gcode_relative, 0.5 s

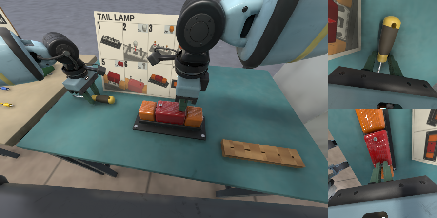R 443 -37 112, 1 0 -100, 100 -10 1, 8. L 544 326 16, 0 1 -100, -99 13 0, 35. Base. Head 4 52. Camera 214 5 384, 61 4 -79, 6 -100 0

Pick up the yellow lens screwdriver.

T1 G91 G1 X0.7 Y0.2 Z0.7 A0.0 B0.3 C0.0 S21.0
T2 G91 G1 X-0.1 Y-0.6 Z9.2 A0.0 B0.0 C0.0 S16.8
